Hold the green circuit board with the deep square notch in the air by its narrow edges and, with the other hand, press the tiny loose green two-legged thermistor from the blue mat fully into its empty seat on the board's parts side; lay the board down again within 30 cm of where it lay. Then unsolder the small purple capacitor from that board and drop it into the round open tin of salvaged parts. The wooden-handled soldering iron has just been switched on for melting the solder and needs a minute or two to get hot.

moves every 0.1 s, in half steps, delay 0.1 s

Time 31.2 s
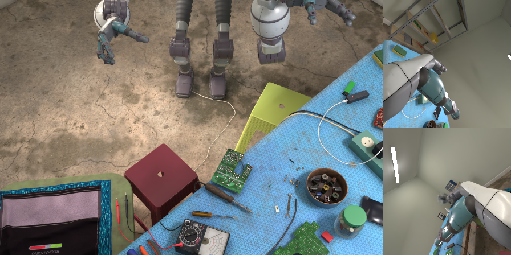C556 R446775517569495427427487432119t521486652i530630654m506630655e408863653 L610749523531497405407479470119t521513652i530370654m506370654e585855592

hold
Li499500500m500502500
R500500500 Li497500500m500524498
Li494500500m500554482
Li493500499m502566454
Lm503547449
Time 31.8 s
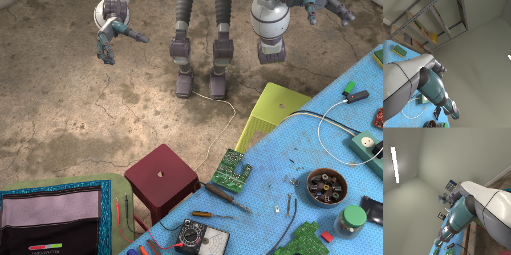C556 R446775517569495427427487432119t521486652i530630654m506630655e408863653 L610749523531497405407479470101t521514652i525371653m506413644e585855592

Lm502520464
hold
Lm500502492
Li499501500m500500494
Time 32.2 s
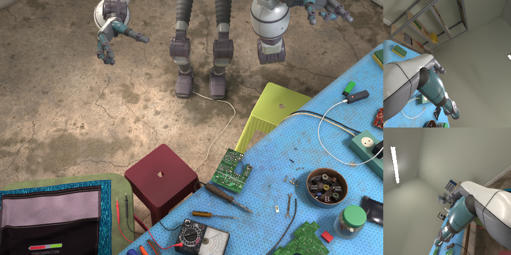C556 R446775517569495427427487432119t521486652i530630654m506630655e408863653 L610749523531497405407479470083t521514652i522374654m508446598e585855592

L491516482505508497500t500497501i499504500
L477542457514520492500t500493501i500507500
L468560439518528489500t500490501i500507499e522524547
L465566435520530489500t500489501i500507499e530520546
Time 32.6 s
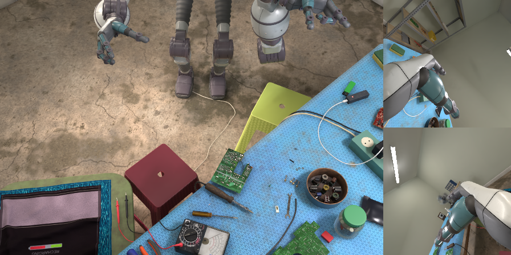C556 R446775517569495427427487432119t521486652i530630654m506630655e408863653 L606755517522502402404484478074t522508653i521383656m508446593e587859598

L465566435520530489500t500490500i500507499e531514542
L465564435521530487500t500490500i500508500e530510536
L465564435521532487500t500489500i500510496e533506530
L465564435520532489500t500491498i501510490e535502522
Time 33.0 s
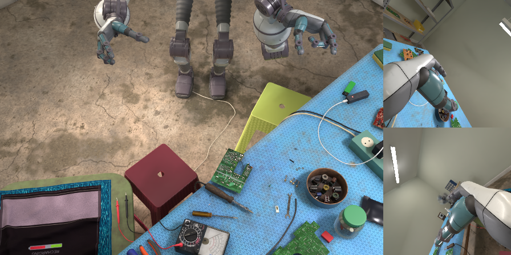C556 R446775517569495427427487432119t521486652i530630654m506630655e408863653 L598769502502516401400494497056t522495653i521393654m508446593e593861605

L465564433520532489500t500490492i502510485e536498515
L465564433521532487500t502490486i503509485e537494509
L465564433521532487500t502490482i502509491e538490505
L465564433520530489500t502493487i502509496e537484497
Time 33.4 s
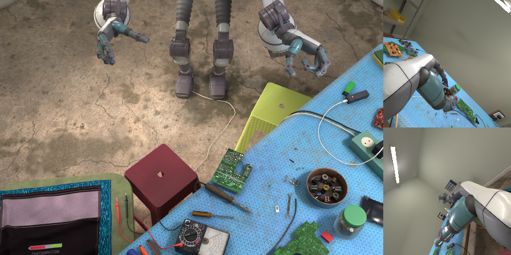C556 R446775517569495427427487432119t521486652i530630654m506630655e408863653 L590783488482531407402502519034t523481643i524408637m508446593e600860607

L466564431522530490500t500493493i501509499e536482490
L466564431523532488500t500492499i501505500e535478484
L464562431520532489500t500491500i500504500e532476477
L464564431520530489500t500493500i500502500e529474473
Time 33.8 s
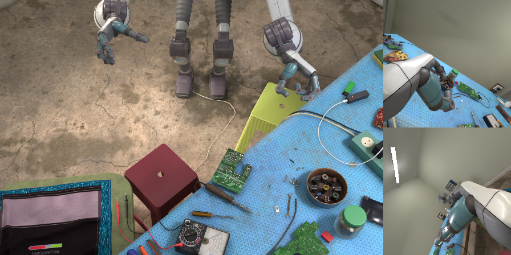C556 R446775517569495427427487432119t521486652i530630654m506630655e408863653 L580799472464549420410505543018t524470634i526417635m508446593e607856604

L464564429520530489500t500498500e526470468
L464562429520532489500t500499500
L464564429520532489500
L466566427520530489500t501498499i501504499m500500499
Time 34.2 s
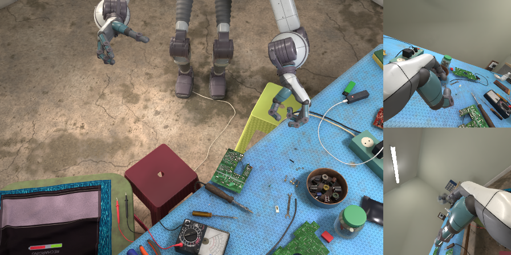C556 R446775517569495427427487432119t521486652i530630654m506630655e408863653 L573812460454561435420504560014t524467634i526419635m508446593e611849596

L469570425518528489500t500499500i500501500m501500500
L475572426516524491500t500498499i500502499e500466453
L485568434511518494500t500499500i500498500m500500501e497474463
L498560445505510497500e492486474
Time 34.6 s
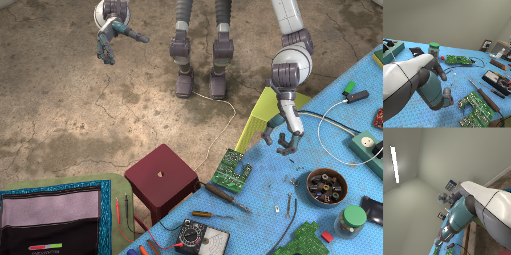C556 R446775517569495427427487432119t521486652i530630654m506630655e408863653 L566828445448572454433500575011t524465633i526421635m509446593e610843586

L503552458502504498500
L506540467
L507530475
L505522483
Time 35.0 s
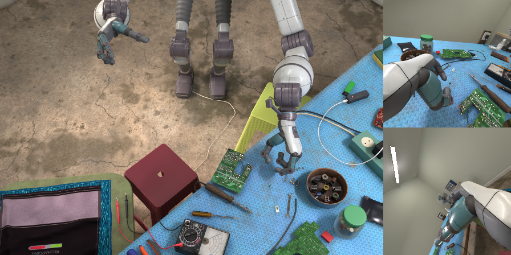C556 R446775517569495427427487432119t521486652i530630654m506630655e408863653 L567838436447573457436499577012t524464633i526419635m508446593e608842584

L502516488
L502512490
L501508492
hold
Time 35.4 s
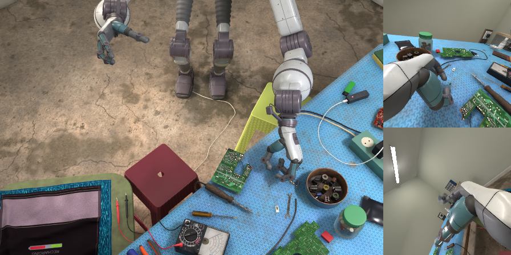C556 R446775517569495427427487432119t521486652i530630654m506630655e408863653 L567841433448573456436500577012t524464633i526419635m508446593e607842583

L500500500
hold
hold
L497506491
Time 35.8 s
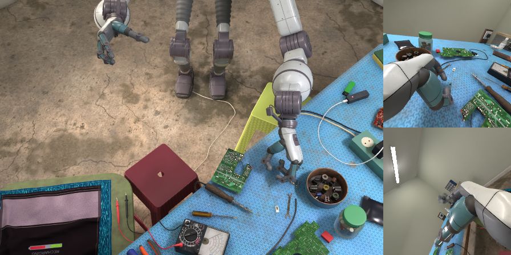C556 R446775517569495427427487432119t521486652i530630654m506630655e408863653 L567841433448573456436500577012t524464633i526419635m508446593e607842583

L493516481500496500500
L492520476
L494520479500496500500
L497514483498496500500
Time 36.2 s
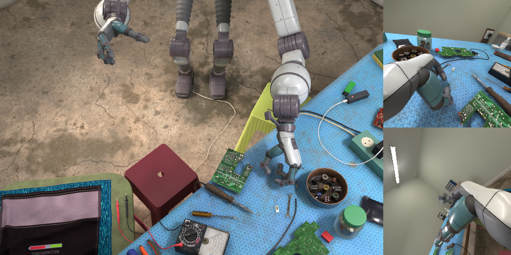C556 R446775517569495427427487432119t521486652i530630654m506630655e408863653 L566844430448573455434500575012t524464633i526419635m508446593e604841581

L496512487
L496508489500498500500
L497506491
L499504494
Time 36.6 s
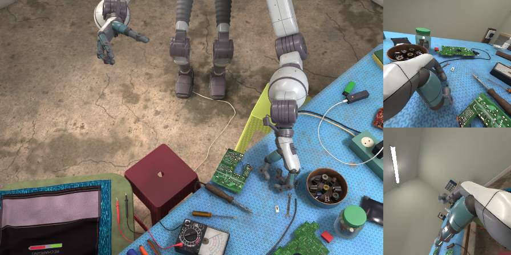C556 R446775517569495427427487432119t521486652i530630654m506630655e408863653 L565847427449573454433500574012t524464633i526419635m508446593e601841579

hold
L500500500
hold
hold
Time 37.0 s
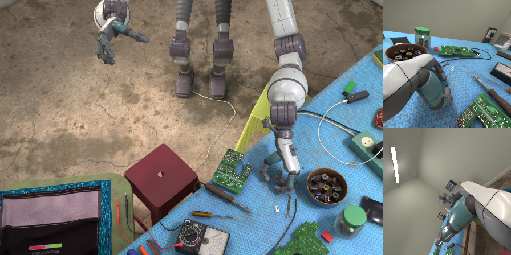C556 R446775517569495427427487432119t521486652i530630654m506630655e408863653 L565847426449573454433500574012t524464633i526419635m508446593e601841579

L500502498t500497500i500503500
L503504496t500498499i500502499m500500499
L503506494t501492497i501507497m500500496
L503508496t500499501i500501501m499500500
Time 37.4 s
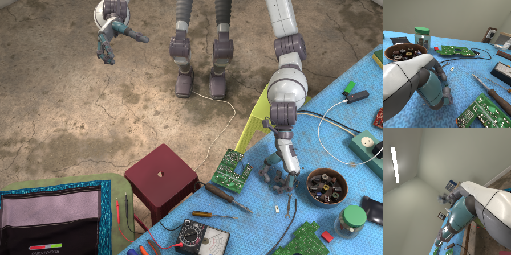C556 R446775517569495427427487432119t521486652i530630654m506630655e408863653 L566848426449573454433500574008t524462633i526421634m508446592e601841579

L500508498t500498499i500503499m500500499
L500508500t499503502i499498502m500500502
L500500500
Lt499504502
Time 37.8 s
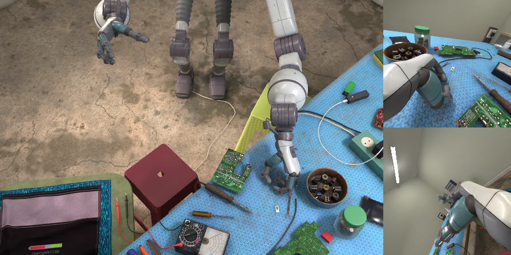C556 R446775517569495427427487432119t521486652i530630654m506630655e408863653 L566849425449573454433500574004t525459632i526423634m508446592e601841579

Lt499503502
L498502500t499503501
hold
hold
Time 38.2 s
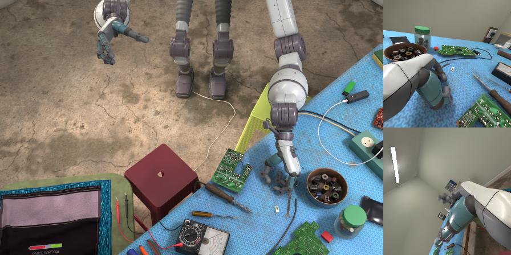C556 R446775517569495427427487432119t521486652i530630654m506630655e408863653 L566848425449573454433500574007t525462633i526422635m508446593e601841579

L498502502498498498500t499497500i500503500
Lt500495500i501505500
Li501505500
L500504500i501505500
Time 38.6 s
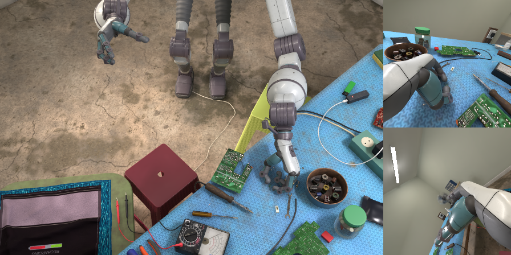C556 R446775517569495427427487432119t521486652i530630654m506630655e408863653 L566848426450573453432501573002t525458633i527426635m508446593e600841579

Lt499498500i500505500
Lt499498500i500505500
Lt499497500i501505500
Lt499496500i501505500
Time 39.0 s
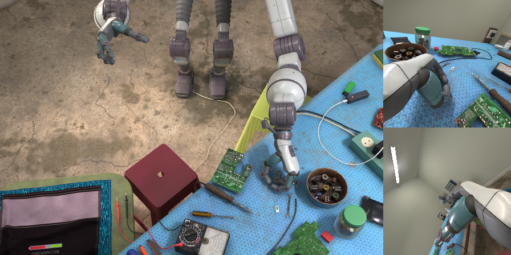C556 R446775517569495427427487432119t521486652i530630654m506630655e408863653 L565848426450573453432501573000t525456633i527431636m508446593e600841579

Li500503500
Lt499500500i500501499
Lt499499499i500502498m500500498
Lt500498499i501503498m500501496
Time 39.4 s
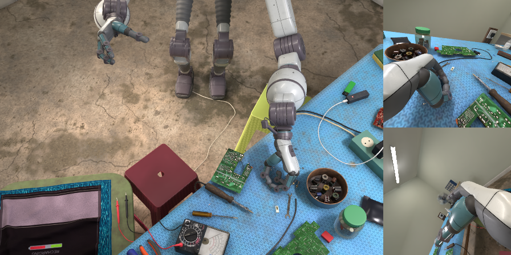C556 R446775517569495427427487432119t521486652i530630654m506630655e408863653 L565848426450573453432501573000t525455633i528434636m508446592e600841579

L500502498t500497499
L502498498505502497500i500503499m500500496
L502492498508504491500i500503499m500500496
L500486498513506484500t499498499m500500496
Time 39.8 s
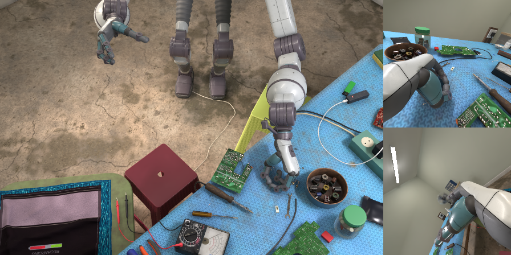C556 R446775517569495427427487432119t521486652i530630654m506630655e408863653 L566848426452576456433500574000t525454633i528434636m508446587e601840578

L498482498516508480500i500502499m500500497
L498482498519510475500t500499500m500499498
L500490498521512471500m500499500
L500492498522512469500
